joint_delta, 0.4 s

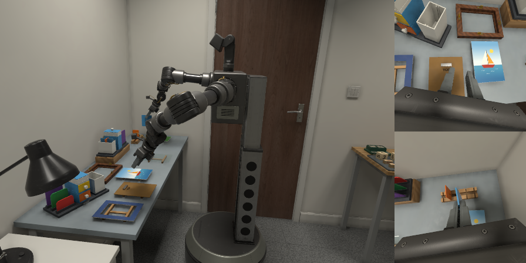R joints 98 -10 117 88 60 -27 6, 666 -410 946, 58 5 -81, 10 -99 1, 2. L joints 86 70 -118 122 -28 -32 -73, 491 376 885, 55 -15 -82, -27 -96 0, 26. Torso joints 765. Base. Camera 92 1504 1397, 8 -96 -28, -100 -9 3

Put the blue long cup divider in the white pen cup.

R599504513706613520249498 L502499500502496499503500 T499 B500500500
